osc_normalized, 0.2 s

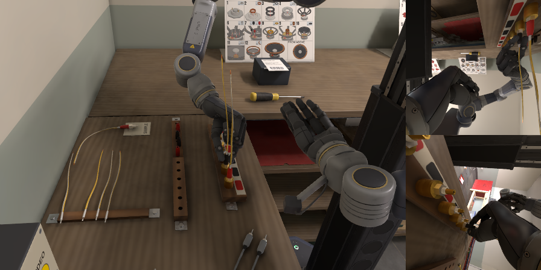R 315 3 63, 20 76 -61, -97 25 0, 0, tips 14 36 125, 16 57 127, 6 44 68, -10 40 60, -21 40 55. L 204 33 196, 34 -82 46, 48 57 66, 0, tips 15 -41 123, 22 -51 126, 4 -50 125, -12 -51 122, -27 -53 109. Base. Camera 466 542 493, -14 -82 -56, -99 15 3

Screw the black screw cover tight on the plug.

[-0.008, 0.002, 0.001, -0.003, -0.002, -0.561, 0.99, 0.000, 0.000, 0.000, 0.000, 0.000, 0.000, 0.000, 0.000, -0.012, 0.000, 0.006, -0.011, -0.002, -0.001, -0.007, -0.002, -0.001, 0.000, 0.000, 0.000, 0.000, 1.00, 0.000, 0.000, 0.000, 0.000, 0.000, 0.000, 0.000, 0.000, 0.000, 0.000, 0.000, 0.000, 0.000, 0.000, 0.000, 0.000, 0.000, 0.000]
